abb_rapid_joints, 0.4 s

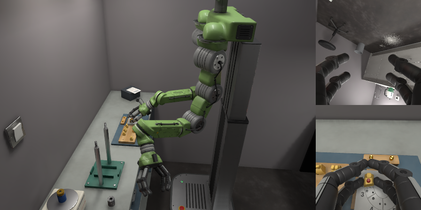R joints -20 -20 11 98 -7 -45 126, 522 -95 844, 79 6 -61, 8 -100 0, 0, tips 18 -7 146, 18 6 146, -18 15 147, -18 -15 146. L joints 40 -7 24 92 98 109 139, 285 611 956, -30 70 -64, -78 -57 -26, 66, tips 18 41 147, 18 -41 147, -18 -41 147, -18 41 147. Torso joints 781. Base. Camera 228 1288 1711, 7 -87 -48, -100 -9 1
T_ROB_R: MoveAbsJ [-19.6,-19.8,10.8,98.3,-7.2,-45.4,126.3], vmax, fine, tool0;
T_ROB_R: g_MoveTo 0.0;
T_ROB_R: Set_thumb [18.4,-6.6,145.8];
T_ROB_R: Set_index [18.4,6.4,146.0];
T_ROB_R: Set_middle [-18.4,15.3,146.9];
T_ROB_R: Set_ring [-18.4,-14.8,146.4];
T_ROB_L: MoveAbsJ [40.3,-6.7,24.0,92.3,97.9,109.5,138.7], vmax, fine, tool0;
T_ROB_L: g_MoveTo 65.9;
T_ROB_L: Set_thumb [18.4,41.1,147.0];
T_ROB_L: Set_index [18.4,-40.8,146.8];
T_ROB_L: Set_middle [-18.4,-40.8,146.8];
T_ROB_L: Set_ring [-18.4,40.8,146.8];
Set_torso [781.1];
Set_base [0.0,0.0,0.0];

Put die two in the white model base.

T_ROB_R: MoveAbsJ [-19.7,-19.6,10.4,97.7,-7.7,-44.7,126.5], vmax, fine, tool0;
T_ROB_R: Set_thumb [18.4,-3.9,144.5];
T_ROB_R: Set_index [18.4,2.5,144.4];
T_ROB_R: Set_middle [-18.4,8.8,144.6];
T_ROB_R: Set_ring [-18.4,-8.9,144.5];
T_ROB_L: g_MoveTo 66.2;
T_ROB_L: Set_thumb [18.4,41.3,147.0];
T_ROB_L: Set_index [18.4,-40.6,146.9];
T_ROB_L: Set_middle [-18.4,-40.6,146.9];
T_ROB_L: Set_ring [-18.4,40.6,146.9];
Set_base [0.1,0.1,0.0];
